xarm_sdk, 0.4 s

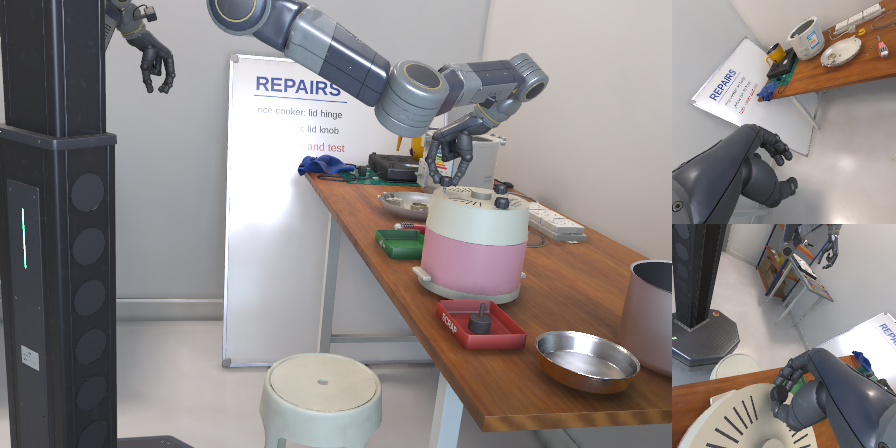R 433 -447 221, 0 1 -100, 1 100 1, 18, tips 15 29 124, 24 63 125, 6 62 124, -10 43 56, -22 42 51. L 386 310 314, 0 0 -100, -100 9 0, 23, tips 15 -28 124, 24 -66 126, 7 -66 125, -10 -40 66, -22 -39 60. Base. Camera -731 -883 460, 83 48 -28, 52 -85 9
right.set_servo_cartesian([433.5, -447.4, 221.0, 179.7, 0.0, 179.7])
right.set_gripper_position(160)
right.move_thumb(15.0, 29.4, 123.9)
right.move_index(24.2, 62.8, 125.3)
right.move_middle(5.7, 62.1, 124.4)
right.move_ring(-10.0, 43.2, 55.7)
right.move_little(-21.9, 42.0, 50.9)
left.set_servo_cartesian([385.7, 309.8, 313.6, 180.0, 0.0, -95.1])
left.set_gripper_position(207)
left.move_thumb(15.4, -27.8, 124.2)
left.move_index(24.1, -66.3, 125.9)
left.move_middle(6.5, -66.0, 124.7)
left.move_ring(-10.2, -40.0, 66.1)
left.move_little(-21.6, -38.6, 59.8)
base.move(0.0, 0.0, 0.0)

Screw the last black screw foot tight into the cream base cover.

right.set_servo_cartesian([434.7, -446.6, 214.8, 179.7, 0.0, 179.7])
right.set_gripper_position(29)
right.move_thumb(16.0, 46.4, 118.9)
right.move_index(22.6, 53.1, 122.3)
right.move_middle(6.3, 55.6, 122.3)
right.move_ring(-10.2, 43.5, 55.4)
right.move_little(-21.6, 42.0, 50.9)
left.set_servo_cartesian([385.9, 309.8, 313.6, 180.0, -0.1, -95.1])
left.set_gripper_position(208)
left.move_thumb(15.2, -27.6, 124.2)
left.move_index(24.1, -66.2, 125.9)
left.move_middle(6.6, -66.1, 124.7)
left.move_ring(-10.2, -39.9, 66.0)
left.move_little(-21.4, -38.6, 59.9)
